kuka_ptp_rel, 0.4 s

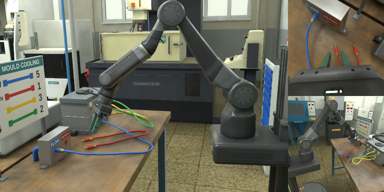R joints -9 48 78 18 32 -36, 679 75 91, 36 23 -91, 52 -85 -1, 33. Torso joints 519. Base. Camera 278 1254 527, 14 -96 -23, -99 -14 -3

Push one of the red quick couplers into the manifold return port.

PTP_REL {A1 0.53, A2 3.23, A3 -0.69, A4 3.54, A5 -2.15, A6 -5.82}
